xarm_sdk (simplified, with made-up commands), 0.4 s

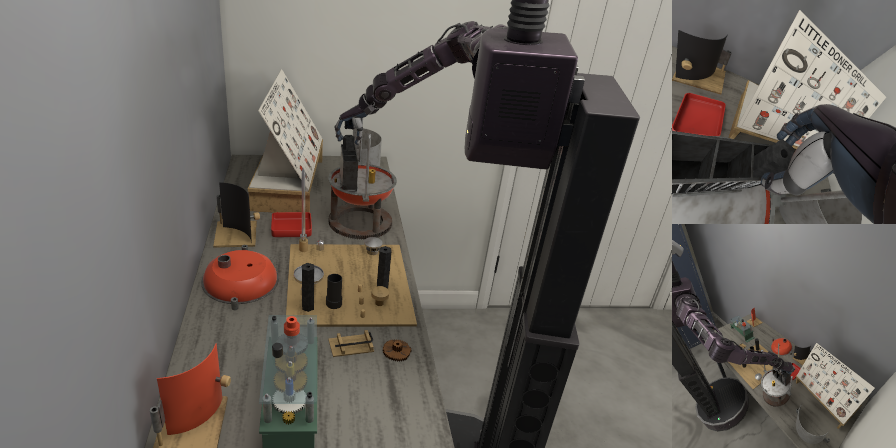R 450 -511 273, 1 2 -100, 96 -28 1, 43, tips 13 11 104, 20 67 106, 5 67 105, -8 34 55, -18 33 49. Base. Camera 170 1115 983, 16 -84 -52, -98 -20 3
arm.set_servo_cartesian([450.3, -510.9, 272.9, 179.7, -1.2, 73.7])
arm.set_gripper_position(454)
arm.move_thumb(13.0, 11.3, 104.3)
arm.move_index(20.3, 67.1, 105.6)
arm.move_middle(5.0, 66.7, 105.1)
arm.move_ring(-8.4, 34.0, 54.8)
arm.move_little(-18.2, 33.2, 49.2)
base.move(0.0, 0.0, 0.0)

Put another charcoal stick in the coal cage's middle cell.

arm.set_servo_cartesian([450.7, -506.1, 307.0, 179.6, -1.3, 74.7])
arm.set_gripper_position(488)
arm.move_thumb(13.0, 9.7, 104.3)
arm.move_index(20.3, 68.7, 105.6)
arm.move_middle(5.2, 68.4, 105.1)
arm.move_ring(-8.5, 33.7, 55.1)
arm.move_little(-18.0, 33.3, 49.2)
base.move(-0.1, 0.1, 0.0)
